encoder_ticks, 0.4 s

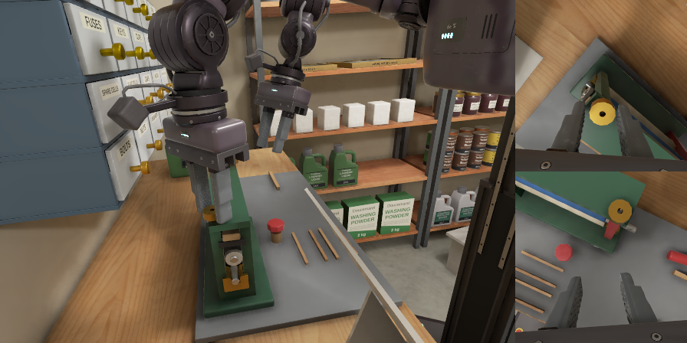R joints 112 31 -115 114 -60 -6 141, 491 -71 196, 32 12 -94, 50 -87 6, 39. L joints 110 13 -131 64 -65 32 -1, 614 150 185, 0 0 -100, 60 -80 0, 33. Torso joints 843. Base. Camera 596 495 371, -12 -92 -38, -99 16 -7
3327,2402,735,3348,1362,1980,3653,39,3296,2196,562,2780,1312,2414,2032,33,843,0,0,2048

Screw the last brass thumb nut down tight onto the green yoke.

3327,2402,735,3347,1362,1980,3652,39,3241,2222,678,2748,1218,2325,2446,33,843,0,0,2048
